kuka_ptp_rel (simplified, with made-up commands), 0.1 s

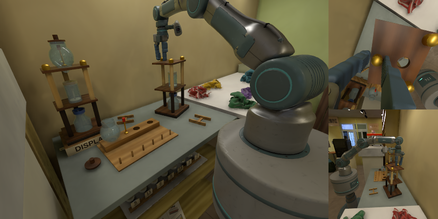R joints -8 49 44 -1 88 -115, 732 95 355, -1 -1 -100, -84 -54 2, 34. Torso joints 197. Base. Camera -227 411 453, 87 -27 -41, -32 -95 -6

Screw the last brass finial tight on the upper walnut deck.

PTP_REL {A1 0.08, A2 0.42, A3 -0.80, A4 -0.36, A5 0.12, A6 -11.90}
